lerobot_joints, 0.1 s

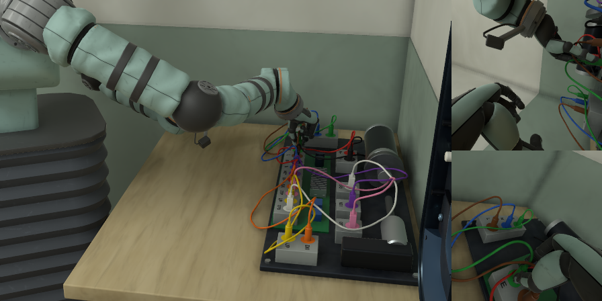R joints 53 35 -53 74 57 -57 69, 606 -128 902, 0 26 -97, 100 1 1, 0, tips 13 31 104, 13 49 106, 5 38 53. L joints 36 10 -61 80 -46 -77 93, 546 -3 957, 87 27 -41, -49 37 -79, 29, tips 13 -11 91, 13 -68 91, 5 -36 62. Torso joints 329. Base. Camera -48 -1359 1484, 33 86 -40, 94 -35 1
{"right_j1.pos": 52.6, "right_j2.pos": 35.3, "right_j3.pos": -53.2, "right_j4.pos": 73.7, "right_j5.pos": 57.1, "right_j6.pos": -57.3, "right_j7.pos": 69.0, "right_grip.pos": 0, "right_thumb_x.pos": 12.9, "right_thumb_y.pos": 31.4, "right_thumb_z.pos": 104.4, "right_index_x.pos": 13.3, "right_index_y.pos": 49.1, "right_index_z.pos": 105.8, "right_middle_x.pos": 5.5, "right_middle_y.pos": 38.0, "right_middle_z.pos": 53.1, "left_j1.pos": 35.8, "left_j2.pos": 10.1, "left_j3.pos": -61.2, "left_j4.pos": 79.7, "left_j5.pos": -46.0, "left_j6.pos": -77.3, "left_j7.pos": 93.0, "left_grip.pos": 36, "left_thumb_x.pos": 12.9, "left_thumb_y.pos": -10.6, "left_thumb_z.pos": 90.7, "left_index_x.pos": 13.2, "left_index_y.pos": -67.6, "left_index_z.pos": 91.4, "left_middle_x.pos": 5.2, "left_middle_y.pos": -36.2, "left_middle_z.pos": 62.2, "t1.pos": 329.3, "forward.pos": 0.0, "left.pos": 0.0, "turn_left.pos": 0.0}

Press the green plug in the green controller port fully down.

{"right_j1.pos": 52.6, "right_j2.pos": 34.7, "right_j3.pos": -53.4, "right_j4.pos": 72.6, "right_j5.pos": 56.8, "right_j6.pos": -56.6, "right_j7.pos": 68.4, "right_grip.pos": 0, "right_thumb_x.pos": 17.6, "right_thumb_y.pos": 63.6, "right_thumb_z.pos": 86.2, "right_index_x.pos": 20.5, "right_index_y.pos": 16.3, "right_index_z.pos": 86.0, "right_middle_x.pos": 5.5, "right_middle_y.pos": 38.0, "right_middle_z.pos": 52.8, "left_j1.pos": 36.0, "left_j2.pos": 10.1, "left_j3.pos": -61.2, "left_j4.pos": 79.5, "left_j5.pos": -45.9, "left_j6.pos": -77.1, "left_j7.pos": 93.1, "left_grip.pos": 36, "left_thumb_x.pos": 13.3, "left_thumb_y.pos": -9.8, "left_thumb_z.pos": 90.7, "left_index_x.pos": 13.2, "left_index_y.pos": -67.7, "left_index_z.pos": 91.5, "left_middle_x.pos": 5.0, "left_middle_y.pos": -36.6, "left_middle_z.pos": 61.8, "t1.pos": 329.1, "forward.pos": -0.1, "left.pos": -0.1, "turn_left.pos": 0.0}
